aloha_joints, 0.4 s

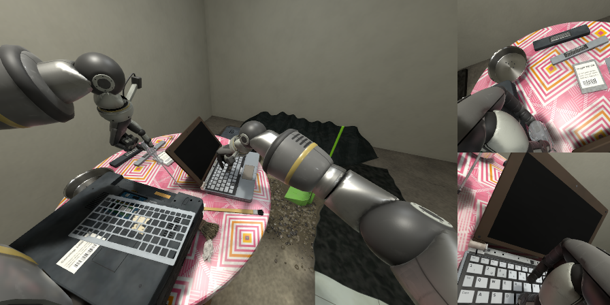R joints 113 -2 -76 69 67 -59 -2, 732 210 75, 0 0 -100, 36 93 0, 7, tips 13 25 105, 13 53 106, 6 37 62, -8 34 55, -18 33 50. L joints 14 94 38 121 85 -98 147, 600 401 203, 33 -38 -87, 29 -84 47, 7, tips 13 -25 104, 13 -51 105, 5 -38 52, -9 -36 47, -18 -35 43. Torso joints 72. Camera 368 35 461, 72 32 -61, 40 -91 0
[0.243, 1.646, 0.661, 2.111, 1.489, -1.710, 2.564, 0.08, 0.013, -0.025, 0.104, 0.013, -0.051, 0.105, 0.005, -0.038, 0.052, -0.009, -0.036, 0.047, -0.018, -0.035, 0.043, 1.970, -0.032, -1.323, 1.198, 1.176, -1.031, -0.038, 0.09, 0.013, 0.025, 0.105, 0.013, 0.053, 0.106, 0.006, 0.037, 0.062, -0.008, 0.034, 0.055, -0.018, 0.033, 0.050, 0.072]

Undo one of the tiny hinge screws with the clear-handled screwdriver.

[0.258, 1.492, 0.661, 1.997, 1.569, -1.728, 2.582, 0.00, 0.014, -0.048, 0.095, 0.018, -0.028, 0.094, 0.005, -0.038, 0.052, -0.009, -0.035, 0.047, -0.018, -0.034, 0.044, 1.970, -0.032, -1.323, 1.199, 1.176, -1.031, -0.038, 0.09, 0.013, 0.026, 0.104, 0.013, 0.053, 0.106, 0.006, 0.037, 0.062, -0.008, 0.034, 0.055, -0.018, 0.033, 0.050, 0.072]
